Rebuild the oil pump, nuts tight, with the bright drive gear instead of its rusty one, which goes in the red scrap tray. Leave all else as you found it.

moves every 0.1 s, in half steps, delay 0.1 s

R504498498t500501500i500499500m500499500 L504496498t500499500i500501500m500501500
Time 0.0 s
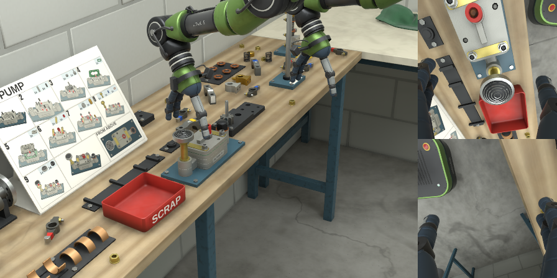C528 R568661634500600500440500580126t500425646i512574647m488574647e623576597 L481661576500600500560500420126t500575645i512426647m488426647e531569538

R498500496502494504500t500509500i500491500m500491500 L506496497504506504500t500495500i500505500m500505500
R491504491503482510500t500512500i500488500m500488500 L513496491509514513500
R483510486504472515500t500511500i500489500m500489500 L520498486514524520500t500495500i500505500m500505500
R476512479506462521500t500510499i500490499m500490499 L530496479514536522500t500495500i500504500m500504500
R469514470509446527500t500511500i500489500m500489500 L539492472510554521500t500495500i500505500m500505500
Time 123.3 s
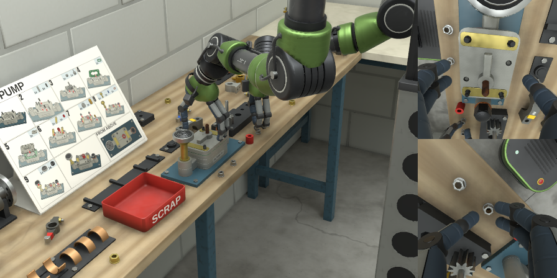C528 R529687627501600496529495405020t500481645i512518646m488518646e609598587 L490673588500600500415500552095t500556646i512444647m488445646e538598501

L502544498
L500532498
hold
L500506498
hold
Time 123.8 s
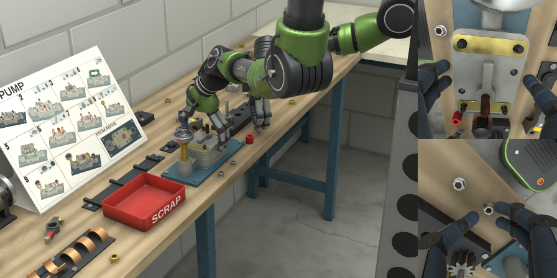C528 R529687627501600496529495405020t500481645i512518646m488518646e609598587 L490679588500600500415500552096t500557646i512444647m488445646e538598503

hold
Lt500496500i500504500m500505500
Lt500495500m500506500
Li500505500
Lt500495500i500505500m500506500
Lt500495500i500505500m500506500
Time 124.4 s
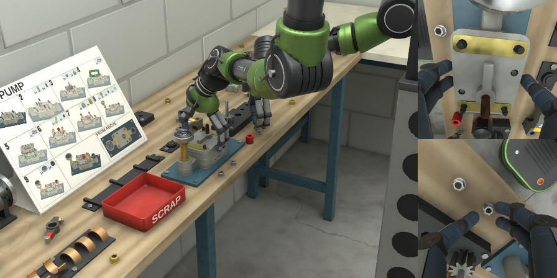C528 R529687627501600495529495405020t500481645i512518646m488518646e609598587 L490680588500600500415500552086t500552646i512449647m488450646e538598503

Lt500495500i500505500
Lt500495500i500505500m500500501
Lt500498500i500502500m500503500
Lt500493500i500505500m500507500
Lt500490500i500508500m500510500
Lt500489500i500508500m500510500
L502490498t500488499i500510500m500511500
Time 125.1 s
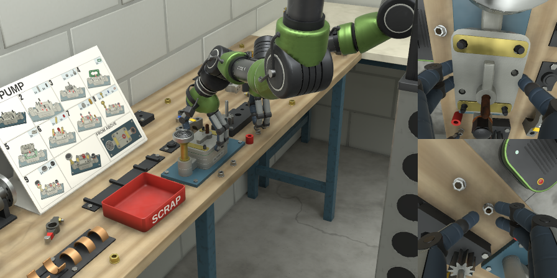C528 R529687627501600496529495405020t500481645i512518646m488518646e609598587 L490679588500600500415500552074t500546646i512454647m488455647e538598503

L502478498t500488499m500512500
L502458498m500512499
L500440500
L500424500
L500416498
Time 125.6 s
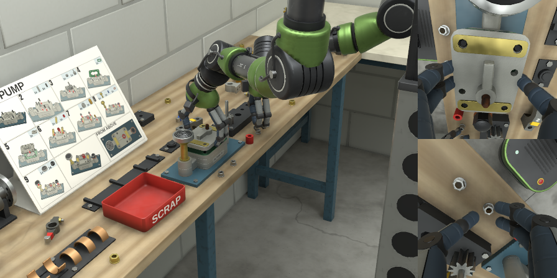C528 R528687627501600495529495405020t500481645i512518646m488518646e609598587 L490674588500600500415500552076t500546645i512453647m488454647e539598501

L499406492500498498500
L492398483500496500500
L484396466500490500500
L472400447500486500500
L462412427500480500500
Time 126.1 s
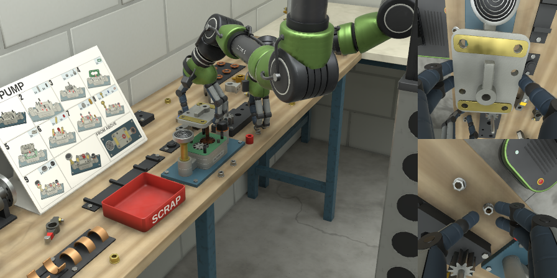C528 R529687627501600495529495405020t500481645i512518646m488518646e609598587 L489658586500600500414500550078t500548645i512452647m488453647e540599498

L451426412500476500500
L446444402498472500500
L441458395498470500500
L441472391498470500500
L440480391500468500500
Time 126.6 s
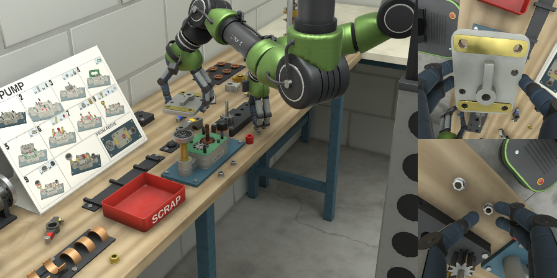C528 R529687627501600495529495405020t500481645i512518646m488518646e609598587 L479643568500600500406500534079t500548645i512452647m488453647e544598491

L440488389500468500500
L438492389500468502500
L438498389498468502500
L438500389498468502500
L438504389498468500500
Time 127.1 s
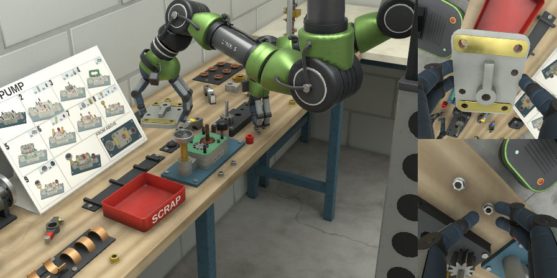C528 R528687627501600496529495405020t500481645i512518646m488518646e609598587 L468642549500600501401500516079t500548645i512452647m488453647e548598489

L440508389498470500500
L440512389498470502500
L440514389500470502500
L440516389500468502500
L438516391500468502500
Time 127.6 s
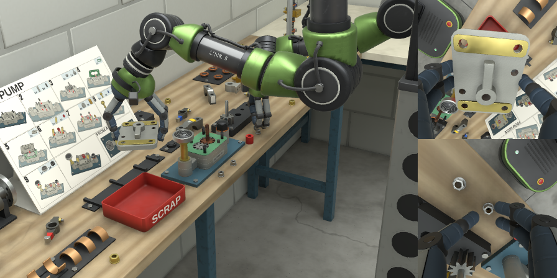C528 R528687627501600496529495405020t500481645i512518646m488518646e609598587 L455644528501600500400501495079t500548645i512452647m488453647e550598491

L440518391498468502500
L440520391498470502500
L440522391498470500500
L440522391498470500500
L441524395500470502500
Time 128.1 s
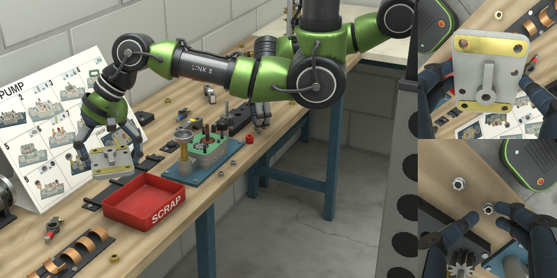C528 R528687627501600496529495405020t500481645i512518646m488518646e609598587 L443648507500600500403501475079t500548645i512452647m488453647e545599495

L445524399498470502500
L455520417500476502500
L465514436498482502500
L480508460500488500500
hold
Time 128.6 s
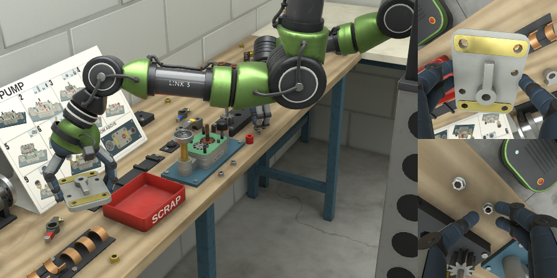C528 R528687626501600496529495405020t500481645i512518646m488518646e609598587 L433653489500600500409501458079t500548645i512452647m488453647e535598496

hold
hold
L502496500498500502500
hold
L502496500
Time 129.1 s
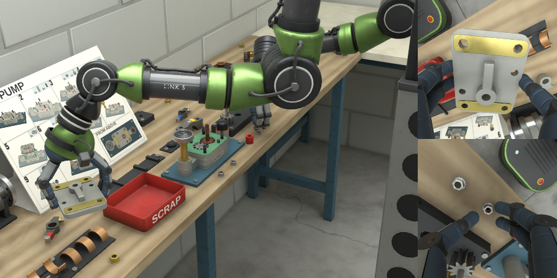C528 R528687626501600496529495405020t500481645i512518646m488518646e609598587 L431654486500600500411500455079t500548645i512452647m488453647e533598496

hold
hold
hold
L504496500
L504496502
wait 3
R491478489500498500500t500498500i500502500m500502500
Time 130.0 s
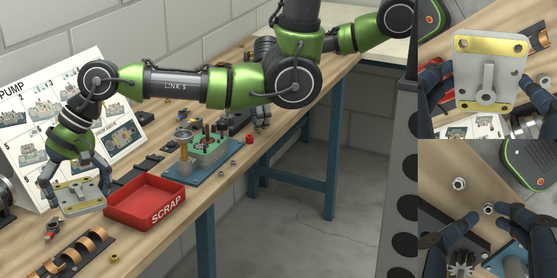C528 R528687626501600496529495405020t500481645i512518646m488518646e609598587 L431654487500600500411500455079t500548645i512452647m488453647e534598496

R478456478500496500500
R455434455502492500500
R435426437502490500500
R416426418504486502500
R407430409502486502500
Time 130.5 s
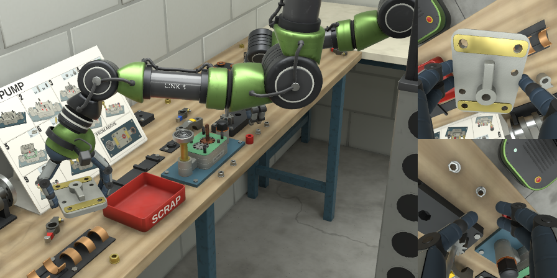C528 R523679621501600497533496406024t500479646i512519646m488520646e609598588 L431654487500600500411500455079t500548645i512452647m488453647e534598496

R402436405502484502500
R400440403502484502500
R400448403502484500500
R402456405502484500500
R416472418502486502500
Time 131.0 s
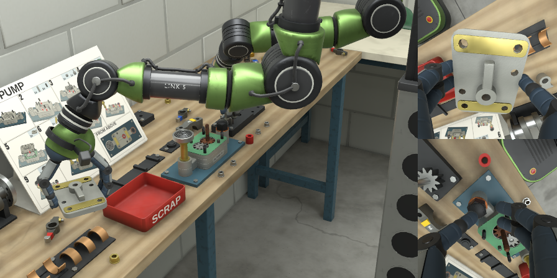C528 R502666602501600499543499410024t500479646i512519646m488520646e593599590 L431654487500600500411500455079t500548645i512452647m488453647e534598496

R435486435502488502500
R462496460
hold
hold
hold
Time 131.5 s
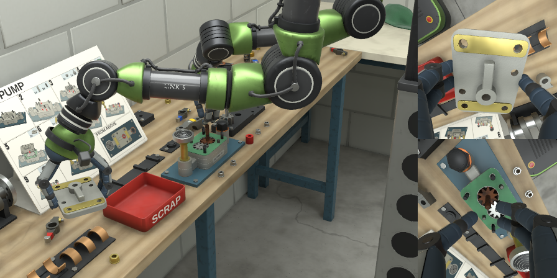C528 R491663591500600501548501413024t500479646i512519646m488520646e585598589 L431654487500600500411500455079t500548645i512452647m488453647e534598496

hold
hold
R502510500t500503500i500498500m500497500
R502522500t500503499m500498500
R502532502t500503500m500498500
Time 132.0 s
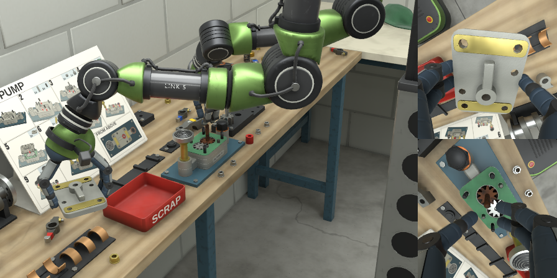C528 R491664591500600500549500413022t500480645i512519646m488519646e585598588 L431654487500600500411500455079t500548645i512452647m488453647e534598496

R502534502t500503499m500499500
R502534502t500501500
R504530500t500502500i500498500m500498500
R504522500t500499500i500501500m500501500
Rt500502500i500498500m500498500
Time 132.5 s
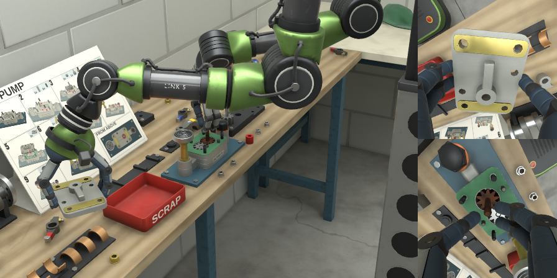C528 R491671591500600500549500413017t500483645i512517646m488517646e584598588 L431654487500600500411500455079t500548645i512452647m488453647e534598496

Rt500499500i500500501m500500501
R502500500
hold
R502498500
Rt500503501i500497500m500500499
Ri500494498
Ri500493498
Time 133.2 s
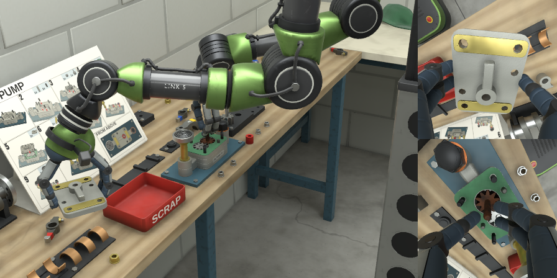C528 R491672591500600500549500413015t500484646i512515647m488517646e583598588 L431654487500600500411500455079t500548645i512452647m488453647e534598496

Rt500504500i500493498
Rt500505500i500495498
Ri500494498
Rt500504499i500494497
Rt500506498i500494497
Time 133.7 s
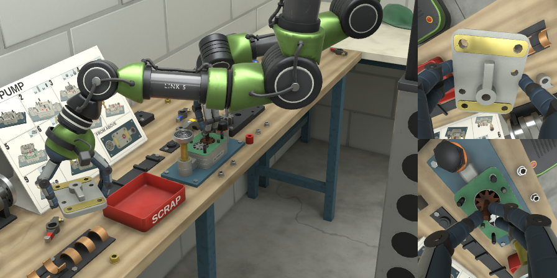C528 R491672591500600500549500413008t500488646i512510645m488517646e583598588 L431654487500600500411500455079t500548645i512452647m488453647e534598496

Rt500507498i500494497
hold
Ri500494498
Rt500506498i500494498
Rt500507498
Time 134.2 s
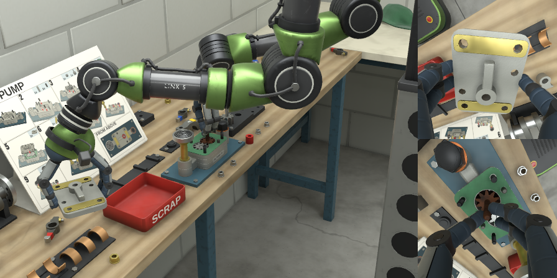C528 R491672591500600500549500413006t500490646i512510645m488517646e583598588 L431654487500600500411500455079t500548645i512452647m488453647e534598496

hold
hold
R502490500
R502480500
R502466500
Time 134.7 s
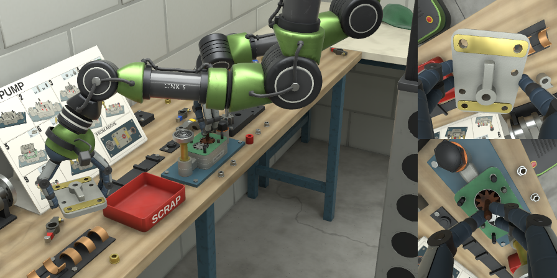C528 R491671591500600500549500413006t500491646i512511646m488517646e583598588 L431654487500600500411500455079t500548645i512452647m488453647e534598496

R504454500
R504446500
R504446500
R504460500
hold
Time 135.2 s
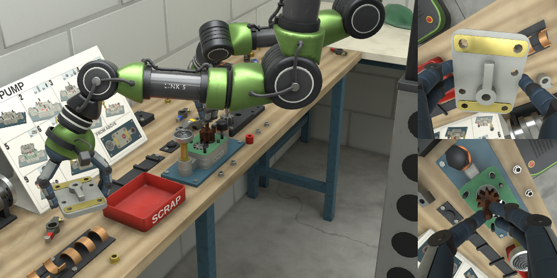C528 R491662591500600500549500413005t500491646i512511646m488517646e585598589 L431654487500600500411500455079t500548645i512452647m488453647e534598496

hold
hold
hold
R486480498500496500500
R466466496500492502500
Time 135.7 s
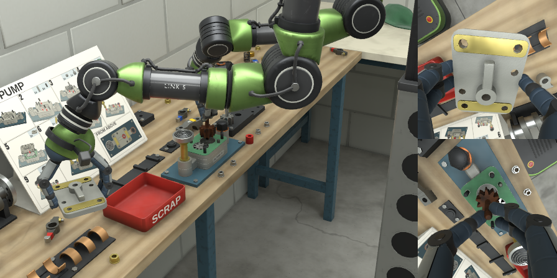C528 R491661591500600500549500413005t500491646i512511646m488517646e585598589 L431654487500600500411500455079t500548645i512452647m488453647e534598496

R431458488500486504500
R402460479500478504500
R381470467501472506500
R372478456501468508500 L502496500
R374488442501464508500
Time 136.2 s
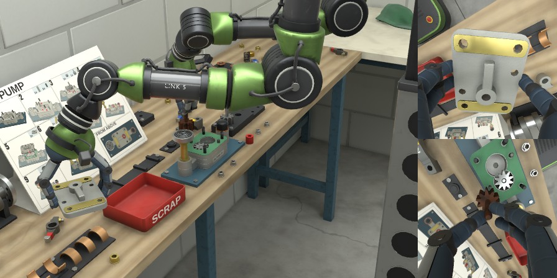C528 R473655587497600500561502420005t500491646i512511646m488517646e570595586 L431654487500600500411500455079t500548645i512452647m488453647e534598496

R381492429501462510500
R395498412501460510500
R409502397501460510500
R426506383501460510500
R441508373501460510500
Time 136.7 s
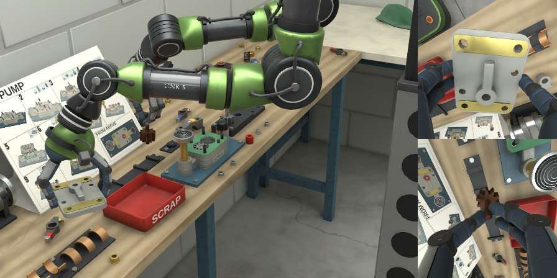C528 R451655570492600500579507439005t500491646i512511646m488517646e553587580 L431654487500600500411500455079t500548645i512452647m488453647e534598496

R462510365501460510500
R477512361501462510500
R493512360499466508500
R505512366499468508500
R512508387499474506500
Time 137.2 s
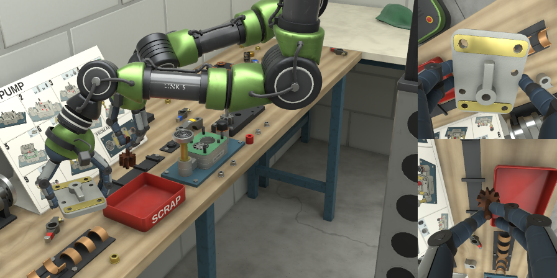C528 R446657546487599499590511458005t500491646i512511646m488517646e547582571 L431654486500600500411500455079t500548645i512452647m488453647e534598496

R514506413500480504500
R512502447
R509500473500494502500
hold
hold
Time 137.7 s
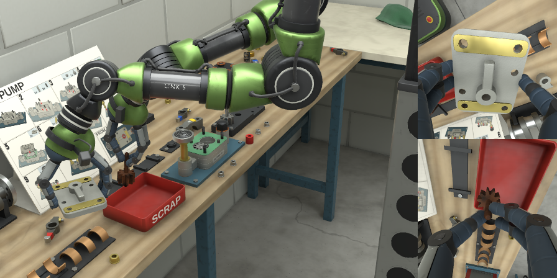C528 R447659532485599497594513468005t500491646i512511646m488517646e546579565 L431654487500600500411500455079t500548645i512452647m488453647e534598496

hold
hold
hold
hold
hold
hold
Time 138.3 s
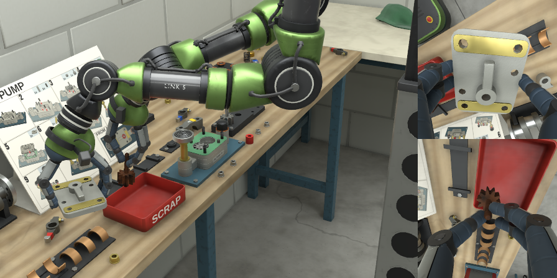C528 R447659532485599497594514468005t500491646i512511646m488517646e546579565 L431654487500600500411500455079t500548645i512452647m488453647e534598496

R507514507500500502500
R513534509499500506500
R521552512498500516500
R525558509497500524500
R526554505497500528500
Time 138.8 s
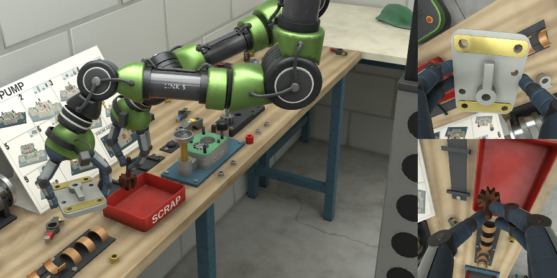C528 R448664533481598497593517468005t500491646i512511646m488517646e549581566 L431654487500600500411500455079t500548645i512452647m488453647e534598496

R526548503497500528500
R524540503497500528500
R524534503497500528500
R528528503497500532500
R530522503496500536500
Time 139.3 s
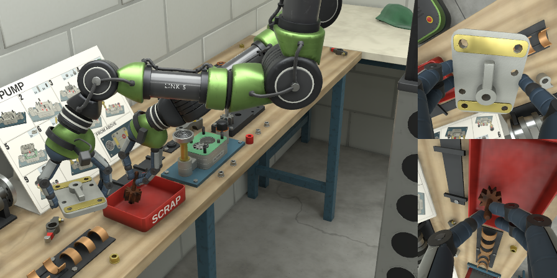C528 R452674534463593495588533467005t500491646i512511646m488517646e556586567 L431654487500600500411500455079t500548645i512452647m488453647e534598496

R532516503494500540500
R530514503494498538500
R522510502495498528500
hold
R504500500499500508500
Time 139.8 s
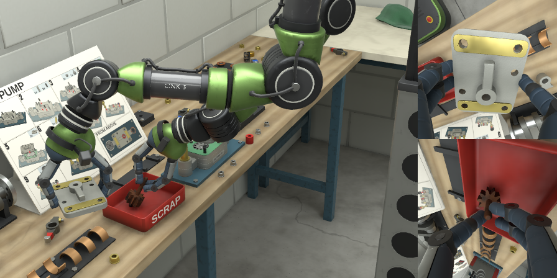C528 R457677534444582492579551466005t500492646i512511646m488517646e562589569 L431654487500600500411500455079t500548645i512452647m488453647e534598496

hold
hold
R504498500
Rt500499500i500494498
Ri500498499
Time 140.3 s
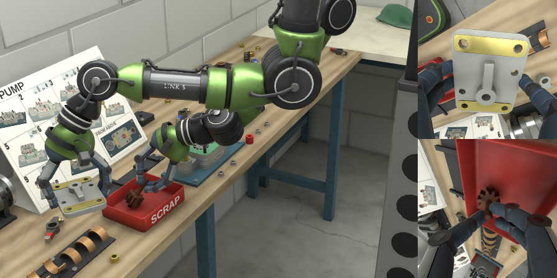C528 R457677534442581492578553466005t500492646i512511646m488517646e562589569 L431654487500600500411500455079t500548645i512452647m488453647e534598496

Ri500501500m500501500
Rt500499500i500503500m500503500
Rt500498500i500504500m500504500
Rt500496500i500504500m500505500
Rt500489499i500509500m500507500
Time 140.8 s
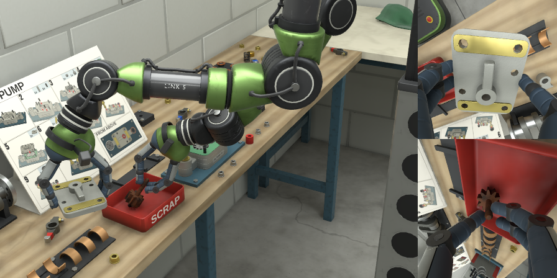C528 R457677534442581492578553466011t500489646i512514646m488520646e562589569 L431654487500600500411500455079t500548645i512452647m488453647e534598496

Ri500510500m500503500
Rm500499500
Ri500501501m500496501
Ri500497500m500497500
Rm500498500
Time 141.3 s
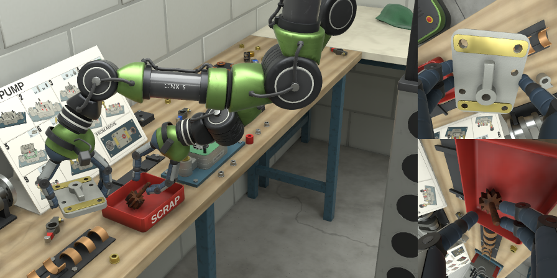C528 R457677534442581492578553466027t500479645i512523646m488522647e562589569 L431654487500600500411500455079t500548645i512452647m488453647e534598496

R504496500i500497500
R512486501
R522472502
R528464505
R530458505
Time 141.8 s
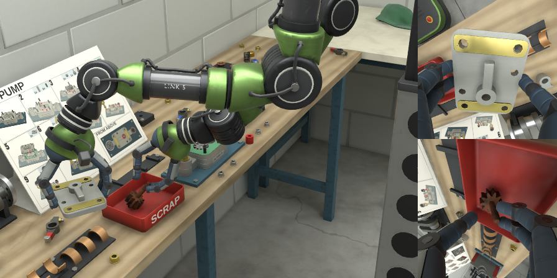C528 R458675534442581492578553466025t500479645i512520646m488521647e567592571 L431654486500600500411500455079t500548645i512452647m488453647e534598496

R525446509500502500500
R520432518498504498500
R524420541497510494500
R535414570495518487500
R546424596494526483500
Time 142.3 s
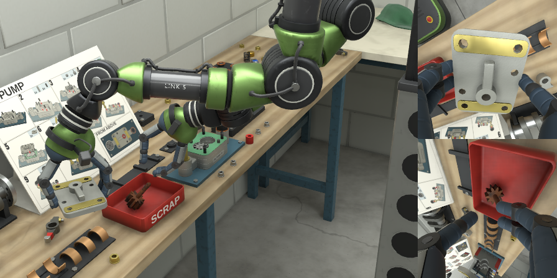C528 R462663538443582493578551463025t500479645i512520646m488521647e578596579 L431654486500600500411500455079t500548645i512452647m488453647e534598496

R556440615492532479500
R561460625492534477500
R562474632491536475500
R564488634491538475500
R564496634491538475500
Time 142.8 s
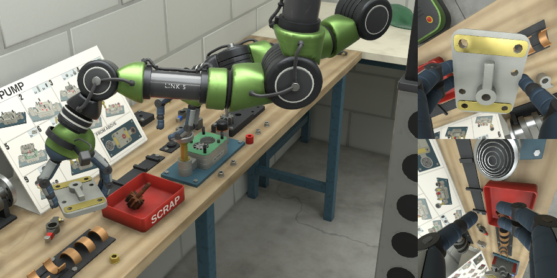C528 R473654561455589499574537445025t500479645i512520646m488521647e590598587 L431654487500600500411500455079t500548645i512452647m488453647e534598496

R564504634493538475500
R564508636493538475500
R562512635493538475500
R564516636493538475500
R562518634493538475500
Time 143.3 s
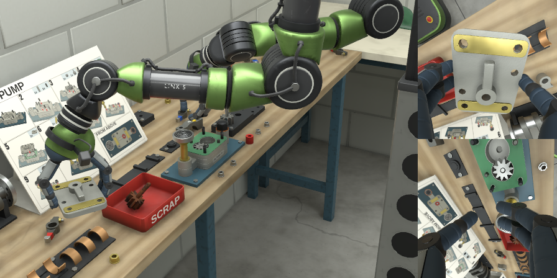C528 R485655587471596503563522425025t500479645i512520646m488521647e597599590 L431654487500600500411500455079t500548645i512452647m488453647e534598496

R562522634493536475500
R562524634493536475500
R562528634493536475500
R560528631493536475500
R559528627492536477500
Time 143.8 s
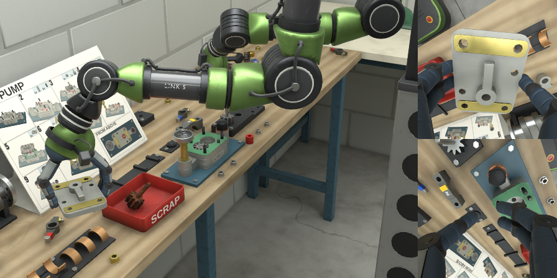C528 R496660613488599503546508411025t500479645i512520646m488521647e597599591 L431654487500600500411500455079t500548645i512452647m488453647e534598496

R551526608494530481500
R541520583496524485500
R525512551
R515506526
hold
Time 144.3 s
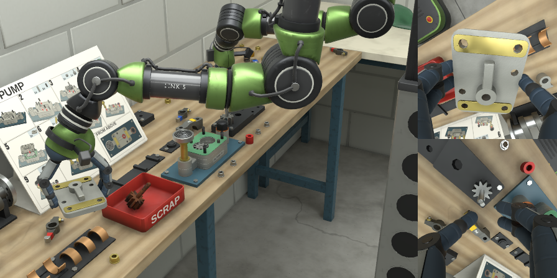C528 R505664630499600499530500405025t500479645i512520646m488521647e594599592 L431654487500600500411500455079t500548645i512452647m488453647e534598496

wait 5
R500500500
hold
hold
hold
R502510504t500503500i500497500m500496500
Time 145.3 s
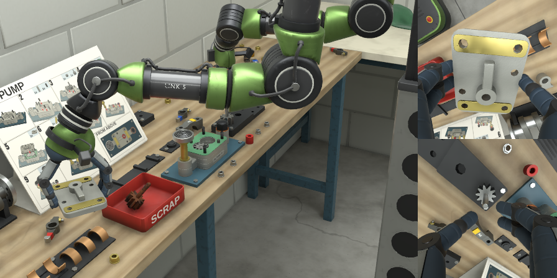C528 R505665631499600500530500404025t500479645i512520646m488521647e593599592 L431654487500600500411500455079t500548645i512452647m488453647e534598496

R501522506t500503499i500498499m500498499
R503530506t500503500i500498500m500497500
R502534504i500498500
R504534502t500505498i500496499m500496499
R502530500500500500500t500501500i500499500m500499500
